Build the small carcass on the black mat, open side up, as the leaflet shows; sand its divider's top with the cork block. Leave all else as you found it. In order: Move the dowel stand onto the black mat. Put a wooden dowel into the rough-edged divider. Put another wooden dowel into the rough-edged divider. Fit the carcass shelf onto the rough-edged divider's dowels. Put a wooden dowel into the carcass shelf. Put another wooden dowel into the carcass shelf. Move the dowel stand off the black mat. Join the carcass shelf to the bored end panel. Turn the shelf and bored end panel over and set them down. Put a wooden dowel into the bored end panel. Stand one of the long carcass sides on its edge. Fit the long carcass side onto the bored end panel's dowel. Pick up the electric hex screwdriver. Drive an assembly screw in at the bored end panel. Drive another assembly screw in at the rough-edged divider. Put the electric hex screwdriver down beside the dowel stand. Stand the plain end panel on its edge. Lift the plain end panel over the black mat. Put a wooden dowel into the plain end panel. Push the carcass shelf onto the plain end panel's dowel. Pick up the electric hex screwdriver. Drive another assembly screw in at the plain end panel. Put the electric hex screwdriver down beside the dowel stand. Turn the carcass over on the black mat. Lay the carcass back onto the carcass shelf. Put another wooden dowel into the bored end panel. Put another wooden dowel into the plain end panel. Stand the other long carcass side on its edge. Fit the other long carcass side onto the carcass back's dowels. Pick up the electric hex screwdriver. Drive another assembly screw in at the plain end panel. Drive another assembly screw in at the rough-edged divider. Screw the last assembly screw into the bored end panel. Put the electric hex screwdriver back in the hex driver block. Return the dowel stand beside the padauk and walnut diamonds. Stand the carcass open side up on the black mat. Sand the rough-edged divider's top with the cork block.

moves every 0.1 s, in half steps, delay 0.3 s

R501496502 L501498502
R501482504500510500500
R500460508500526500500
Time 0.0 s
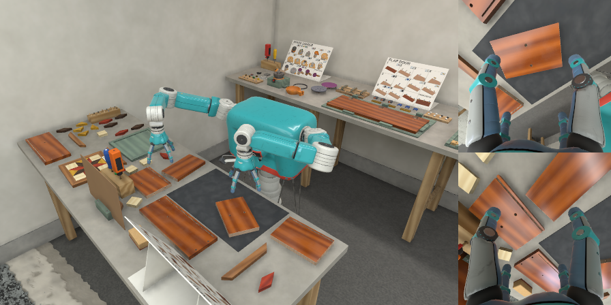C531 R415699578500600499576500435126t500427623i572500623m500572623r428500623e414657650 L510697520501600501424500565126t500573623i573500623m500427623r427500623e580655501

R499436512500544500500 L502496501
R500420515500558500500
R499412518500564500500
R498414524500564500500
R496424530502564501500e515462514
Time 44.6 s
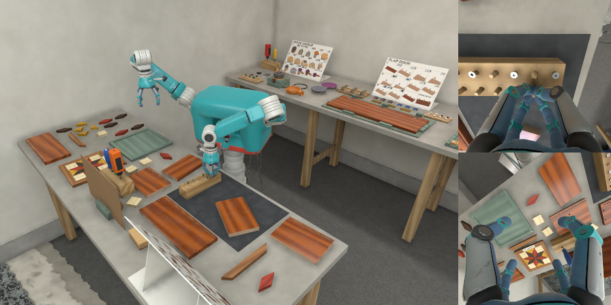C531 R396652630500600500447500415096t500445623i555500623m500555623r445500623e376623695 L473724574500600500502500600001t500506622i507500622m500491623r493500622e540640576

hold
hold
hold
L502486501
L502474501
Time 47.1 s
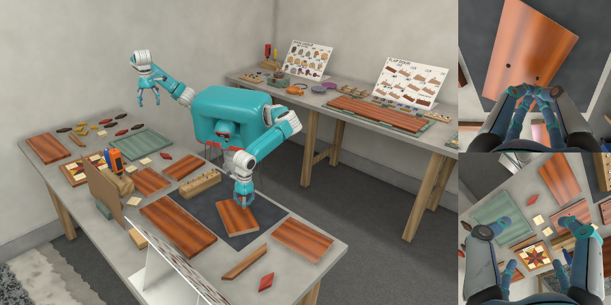C531 R396652630500600500447500415096t500445623i555500623m500555623r445500623e376623695 L510722516500600500503500600001t500506622i507500622m500491623r493500622e559655568

L506524508i468498472r532498472
L504522507i468498472r532498472
L501514504i468498472r532498472
L499508502i468498472r532498472
L499508502i468498472r532498472
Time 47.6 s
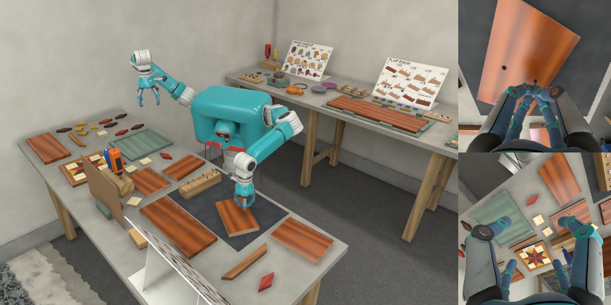C531 R396652630500600500447500415096t500445623i555500623m500555623r445500623e376623695 L510727517500600500503500600001t500506622i507500622m500491623r493500622e560656568

L502510501i468498472r532498472
L502512501i468498472r532498472
L500508500i468498472m500534469r532498472
Li468498472r532498472
Li468498472r532498472
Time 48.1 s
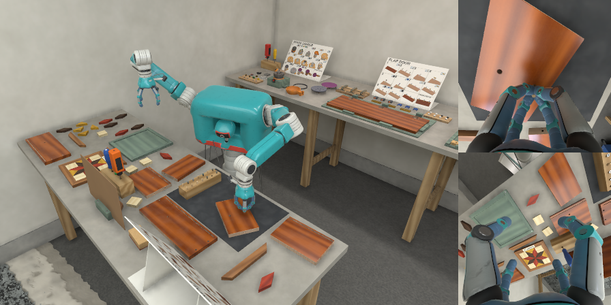C531 R396652630500600500447500415096t500445623i555500623m500555623r445500623e376623695 L510729517500600500502500600001t500506622i507500622m500491622r493500622e560657567

Li468498472r532498472
Li468497472r532498472
Li468497472r532497472
L500506500i468497472r532497472
L502510501i468497472r532497472
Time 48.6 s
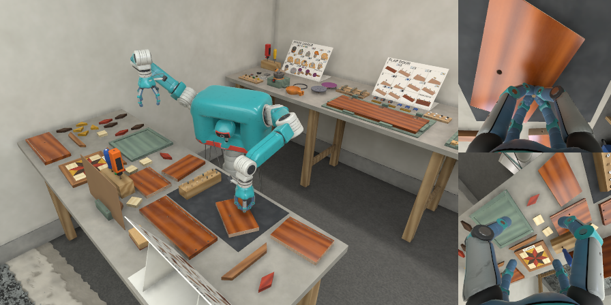C531 R396652630500600500447500415096t500445623i555500623m500555623r445500623e376623695 L510729517500600500502500600001t500506622i507500622m500492622r493500622e560657567

L502512499t500479485i468497472r532497472
L502512499500500500500i468497472r532497472
Li468497472r532497472
L502506499t500479484i468497472r532497472
L502502499t500484488i474498480m500527478r526498480
L502500499t500494497i490499495m500511494r510499495
